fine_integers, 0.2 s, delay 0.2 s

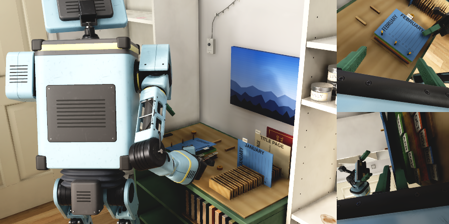R 174 -339 78, 96 24 -14, -12 -10 -99, 12. L 356 -246 177, -30 -65 -70, -91 41 1, 110. Base. Camera -1315 -407 817, 94 8 -34, 8 -100 -4
17405,-33933,7777,-14704,10761,-10174,1228,35568,-24586,17669,13151,-20242,5446,11000,0,0,0

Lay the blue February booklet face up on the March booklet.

16082,-31963,7794,-15114,9989,-9222,1224,35571,-24583,17667,13152,-20241,5445,11000,-8,4,1
